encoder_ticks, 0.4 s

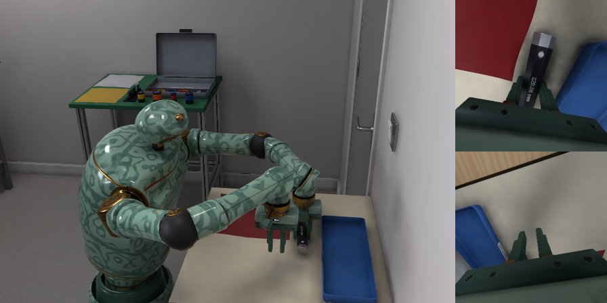R joints 134 37 -100 93 -109 114 103, 577 -190 109, 0 0 -100, -100 -6 0, 22. L joints 113 6 -89 65 130 -114 15, 627 12 17, 0 0 -100, 99 15 0, 32. Torso joints 134. Base. Camera 742 -1263 933, -24 87 -44, 97 25 -3
3568,2472,907,3105,810,3345,3224,22,3339,2113,1040,2783,3531,751,2223,32,134,0,0,2048

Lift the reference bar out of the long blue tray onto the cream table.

3556,2421,924,3090,813,3341,3264,22,3393,2131,1043,2811,3602,705,2259,22,134,0,0,2048
